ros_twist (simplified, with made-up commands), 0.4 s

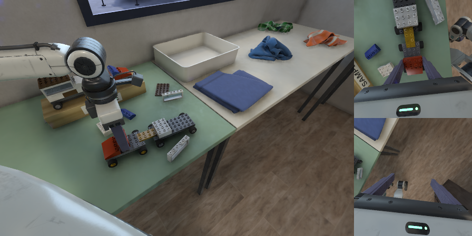R 510 -290 308, 0 0 -100, -4 -100 0, 128. L 341 308 66, 0 0 -100, -63 -78 0, 63. Base. Head 24 46. Camera 143 32 464, 63 28 -73, 40 -92 0

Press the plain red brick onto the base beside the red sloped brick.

right_twist: {linear: {x: 0.000, y: 0.000, z: 0.000}, angular: {x: 0.00, y: 0.00, z: 0.00}}
right_gripper: {position: 0.128}
left_twist: {linear: {x: -0.002, y: 0.004, z: -0.028}, angular: {x: 0.00, y: 0.00, z: 0.00}}
left_gripper: {position: 0.051}
cmd_vel: {linear: {x: 0.000, y: 0.000}, angular: {z: 0.000}}
head: {pan: 0.00, tilt: 0.00}
